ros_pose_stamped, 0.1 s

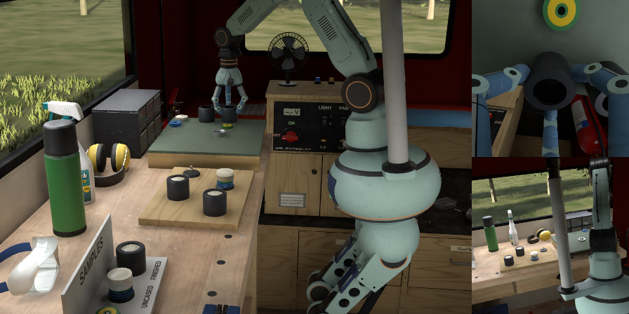R 414 -247 105, 0 0 -100, 94 -34 0, 52, tips 0 -35 146, 29 17 146, -30 17 146. Base. Camera 184 1693 609, 10 -94 -33, -99 -11 0
pose: {position: {x: 0.4136, y: -0.2465, z: 0.1054}, orientation: {x: -0.818, y: -0.575, z: 0.001, w: 0.002}}
gripper: {position: 0.0520}
thumb: {thumb_x: 0.0000, thumb_y: -0.0346, thumb_z: 0.1464}
index: {index_x: 0.0286, index_y: 0.0167, index_z: 0.1464}
middle: {middle_x: -0.0297, middle_y: 0.0171, middle_z: 0.1462}
base: {forward: 0.0000, left: 0.0000, turn_left: 0.000}

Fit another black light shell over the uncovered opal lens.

pose: {position: {x: 0.4133, y: -0.2435, z: 0.1204}, orientation: {x: -0.811, y: -0.586, z: 0.001, w: 0.002}}
gripper: {position: 0.0373}
thumb: {thumb_x: 0.0000, thumb_y: -0.0224, thumb_z: 0.1428}
index: {index_x: 0.0136, index_y: 0.0075, index_z: 0.1408}
middle: {middle_x: -0.0148, middle_y: 0.0082, middle_z: 0.1407}
base: {forward: -0.0001, left: 0.0002, turn_left: 0.000}
